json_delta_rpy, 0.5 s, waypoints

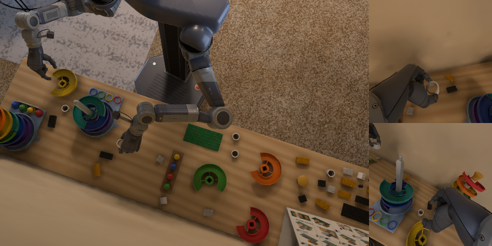R 431 -332 998, 2 27 -96, 97 23 9, 28, tips 15 17 124, 15 77 125, 6 43 74, -10 40 66, -21 39 60. L 552 112 987, 14 -44 -89, -94 -34 2, 20, tips 15 -23 124, 15 -69 125, 7 -45 63, -10 -43 56, -22 -42 51. Base. Camera 579 442 2250, -19 -11 -98, -49 87 0

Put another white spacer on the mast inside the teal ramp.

{"right": {"position": {"x": 0.0, "y": -0.5, "z": -0.2}, "thumb": {"thumb_x": -0.7, "thumb_y": 0.2, "thumb_z": 0.0}, "index": {"index_x": 0.0, "index_y": 0.1, "index_z": 0.0}, "middle": {"middle_x": 0.0, "middle_y": 0.5, "middle_z": -0.5}, "ring": {"ring_x": -0.1, "ring_y": 0.0, "ring_z": -0.3}, "little": {"little_x": 0.4, "little_y": 0.5, "little_z": -0.4}}, "left": {"position": {"x": -37.4, "y": -174.3, "z": 81.0}, "rotation": {"roll": -0.2, "pitch": -0.3, "yaw": -16.6}, "grip": 0.04, "thumb": {"thumb_x": 0.9, "thumb_y": -11.1, "thumb_z": -2.1}, "index": {"index_x": 2.3, "index_y": 10.3, "index_z": -2.8}, "middle": {"middle_x": 0.0, "middle_y": 0.7, "middle_z": -0.4}, "ring": {"ring_x": -0.1, "ring_y": -0.2, "ring_z": -0.1}, "little": {"little_x": 0.7, "little_y": 0.8, "little_z": 0.7}}}
